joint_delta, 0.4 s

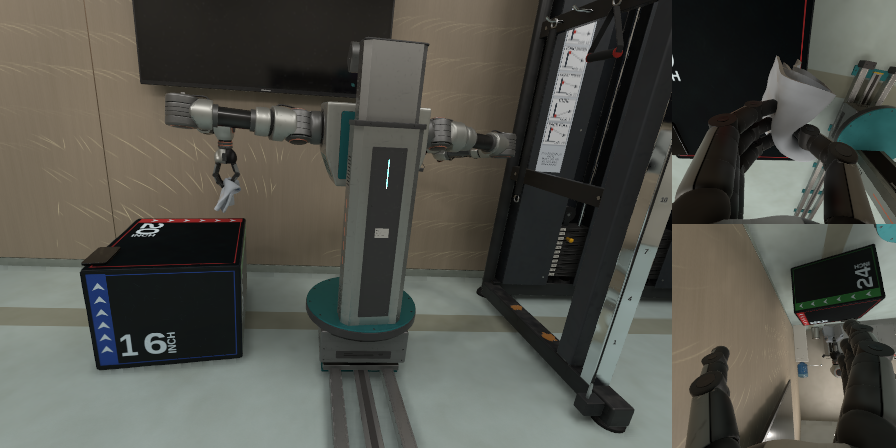R joints 70 77 -84 108 -46 47 18, 504 -247 714, 19 80 -57, -97 23 0, 126, tips 0 -76 145, 23 74 147, 0 74 147, -23 74 147. L joints 69 105 -78 113 -88 80 -81, 330 546 643, 1 0 -100, 0 -100 0, 17, tips 0 16 145, 23 -15 147, 0 -19 147, -23 -14 146. Torso joints 384. Base. Camera -1205 340 944, 94 -17 -29, -16 -99 6

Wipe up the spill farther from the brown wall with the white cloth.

R499501500499502500497500t500500500i500500500m500500500r500500500 L501500502502499502502485t500498499i500501500m500503499r500500499 B500500453
